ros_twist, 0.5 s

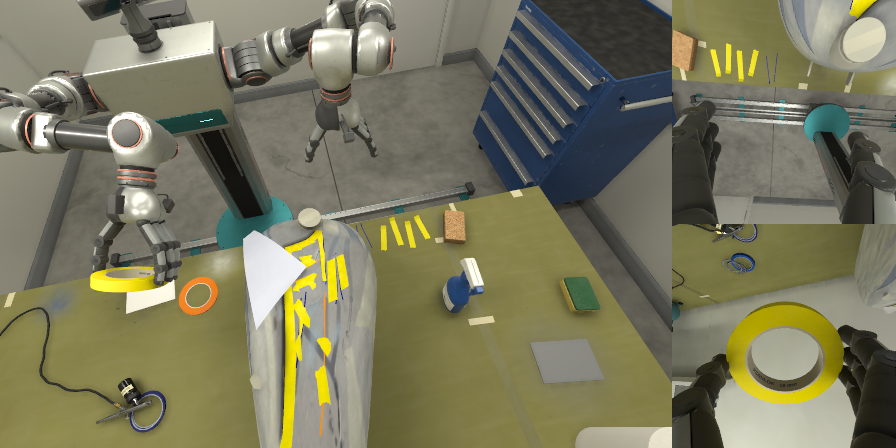R 730 24 437, 78 -27 -56, 29 96 -5, 112, tips 0 -65 146, 23 60 148, 0 65 147, -23 63 148. L 495 446 391, 0 0 -100, 0 -100 0, 126, tips 0 76 145, 23 -74 147, 0 -74 147, -23 -74 147. Base. Camera 1040 370 952, -53 4 -85, 19 98 -7

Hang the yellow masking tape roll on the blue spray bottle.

right_twist: {linear: {x: 0.001, y: 0.000, z: 0.000}, angular: {x: -0.01, y: -0.01, z: 0.00}}
right_gripper: {position: 0.097}
right_thumb: {thumb_x: 0.000, thumb_y: 0.000, thumb_z: 0.000}
right_index: {index_x: 0.000, index_y: 0.000, index_z: 0.000}
right_middle: {middle_x: 0.000, middle_y: 0.000, middle_z: 0.000}
right_ring: {ring_x: 0.000, ring_y: 0.000, ring_z: 0.000}
left_twist: {linear: {x: 0.000, y: 0.000, z: 0.000}, angular: {x: 0.00, y: 0.00, z: 0.00}}
left_gripper: {position: 0.126}
left_thumb: {thumb_x: 0.000, thumb_y: 0.000, thumb_z: 0.000}
left_index: {index_x: 0.000, index_y: 0.000, index_z: 0.000}
left_middle: {middle_x: 0.000, middle_y: 0.000, middle_z: 0.000}
left_ring: {ring_x: 0.000, ring_y: 0.000, ring_z: 0.000}
cmd_vel: {linear: {x: -0.001, y: 0.088}, angular: {z: 0.045}}
